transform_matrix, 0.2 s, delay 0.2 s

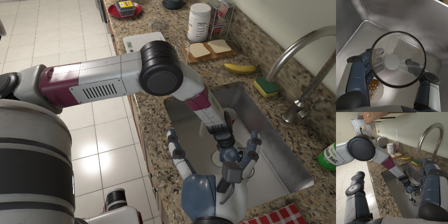R 442 -17 531, 43 89 -16, 90 -44 0, 126, tips 0 -75 145, 23 74 147, 0 74 147, -23 74 147. L 659 26 115, 27 -55 -79, -90 -44 0, 56, tips 0 41 145, 23 -27 146, 0 -32 146, -23 -28 147. Camera 300 -181 865, 21 59 -78, 95 -31 2
right matrix: 0.073 0.900 0.430 0.442 0.142 -0.436 0.889 -0.017 0.987 -0.004 -0.160 0.531; gripper: 0.126; thumb: 0.000 -0.075 0.145; index: 0.023 0.074 0.147; middle: 0.000 0.074 0.147; ring: -0.023 0.074 0.147
left matrix: 0.344 -0.900 0.269 0.659 -0.710 -0.437 -0.552 0.026 0.614 -0.002 -0.789 0.115; gripper: 0.056; thumb: 0.000 0.041 0.145; index: 0.023 -0.027 0.146; middle: 0.000 -0.032 0.146; ring: -0.023 -0.028 0.147

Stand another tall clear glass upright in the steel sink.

right matrix: 0.073 0.900 0.429 0.442 0.142 -0.436 0.889 -0.017 0.987 -0.004 -0.160 0.531
left matrix: 0.344 -0.899 0.271 0.659 -0.710 -0.438 -0.552 0.026 0.615 -0.003 -0.788 0.088; gripper: 0.041; thumb: 0.000 0.018 0.141; index: 0.023 -0.015 0.143; middle: 0.000 -0.021 0.144; ring: -0.023 -0.014 0.144
